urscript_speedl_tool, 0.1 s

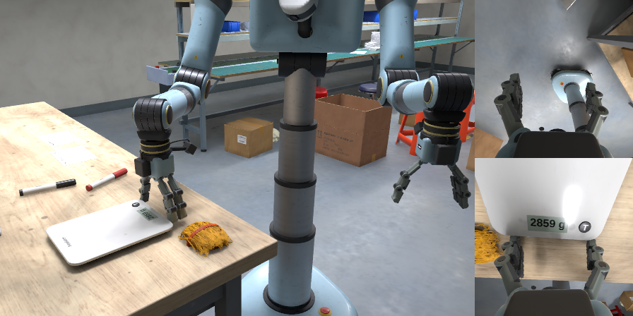R -178 458 839, 0 100 0, -72 0 70, 104. L 390 393 753, 0 100 0, -100 0 9, 104. Camera 1326, 0 36 93, 100 0 0

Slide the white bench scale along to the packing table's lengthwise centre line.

speedl(in_tool([0.125, 0.020, 0.003, 0.00, 0.00, 0.00]), a=5) # right
rq_move(0) # right
speedl(in_tool([0.000, 0.000, 0.000, 0.00, 0.00, 0.00]), a=5) # left
rq_move(0) # left
